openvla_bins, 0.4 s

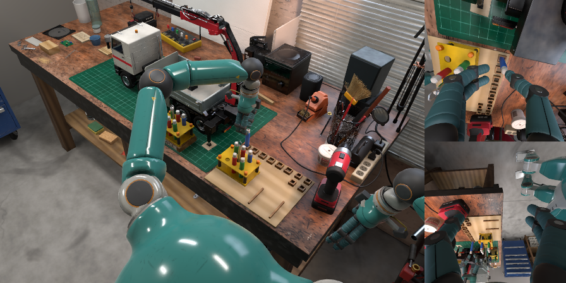R 339 213 861, -25 53 81, -67 51 -54, 110, tips 0 -64 146, 12 63 147, -12 63 147. L 120 -50 1203, 0 73 69, 53 -58 62, 27, tips 0 26 149, 12 -18 147, -12 -18 146. Base. Camera 1735, 0 -73 -69

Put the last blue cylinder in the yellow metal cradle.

128 128 128 128 128 128 222 128 128 128 128 128 128 128 128 128 135 118 135 128 128 128 41 128 122 125 128 128 128 128 128 128 128 128 128
